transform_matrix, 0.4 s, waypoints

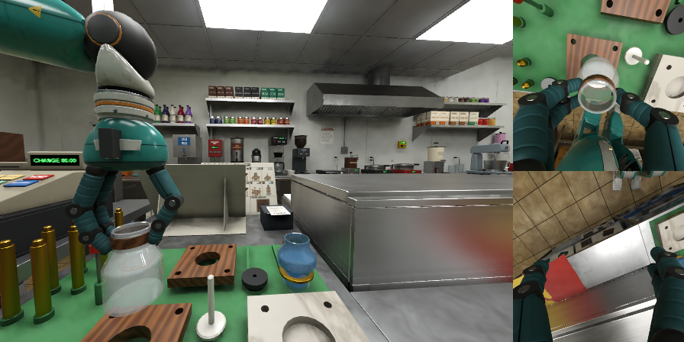R 377 -321 360, 0 0 -100, 0 100 0, 126, tips 0 -75 146, 12 74 147, -12 74 147. L 349 256 183, 0 0 -100, 48 -88 1, 34, tips 0 26 145, 12 -27 146, -12 -25 146. Base. Head 19 4. Camera 194 30 282, 94 33 -7, 33 -95 0
right matrix: -1.000 0.000 -0.004 0.377 0.000 1.000 0.002 -0.321 0.004 0.002 -1.000 0.360; gripper: 0.126; thumb: 0.000 -0.075 0.146; index: 0.012 0.074 0.147; middle: -0.012 0.074 0.147
left matrix: 0.877 0.480 0.002 0.349 0.480 -0.877 -0.005 0.256 -0.001 0.005 -1.000 0.183; gripper: 0.034; thumb: 0.000 0.026 0.145; index: 0.012 -0.027 0.146; middle: -0.012 -0.025 0.146
base: 0.000 0.000 0.000
head: 0.333 0.065

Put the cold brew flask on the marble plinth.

right matrix: -1.000 0.000 -0.005 0.377 0.000 1.000 0.003 -0.321 0.005 0.003 -1.000 0.360
left matrix: 0.822 0.570 0.001 0.392 0.570 -0.822 -0.008 0.113 -0.004 0.007 -1.000 0.193; gripper: 0.019; thumb: 0.000 0.000 0.134; index: 0.012 -0.004 0.139; middle: -0.012 -0.005 0.139
